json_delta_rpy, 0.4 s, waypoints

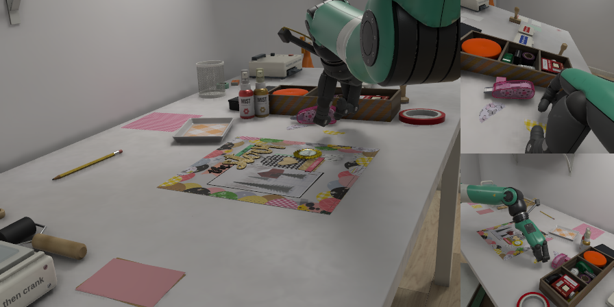R 665 -176 772, 19 12 -97, 51 -86 -1, 16, tips 24 33 133, 26 84 135, 8 54 93. Camera -298 320 1079, 91 -25 -32, -29 -96 -6

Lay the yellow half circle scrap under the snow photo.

{"arm": {"position": {"x": 0.3, "y": 2.9, "z": -23.8}, "rotation": {"roll": 1.1, "pitch": -0.7, "yaw": -0.2}, "thumb": {"thumb_x": 0.1, "thumb_y": -0.1, "thumb_z": 0.0}, "index": {"index_x": -0.4, "index_y": -0.1, "index_z": 0.0}, "middle": {"middle_x": 0.0, "middle_y": 0.0, "middle_z": 0.8}}}
